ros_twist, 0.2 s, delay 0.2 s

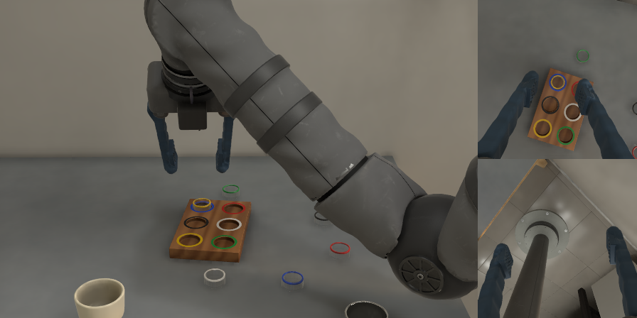R 492 -1 311, 0 0 -100, 46 -89 0, 124. L 576 444 97, 47 -18 -87, -37 -93 -1, 50. Camera -169 709 457, 83 -36 -42, -40 -91 -1

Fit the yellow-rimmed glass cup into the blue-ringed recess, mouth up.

right_twist: {linear: {x: 0.000, y: 0.000, z: 0.000}, angular: {x: 0.00, y: 0.00, z: 0.00}}
right_gripper: {position: 0.124}
left_twist: {linear: {x: -0.002, y: -0.001, z: 0.002}, angular: {x: 0.00, y: 0.00, z: 0.00}}
left_gripper: {position: 0.050}
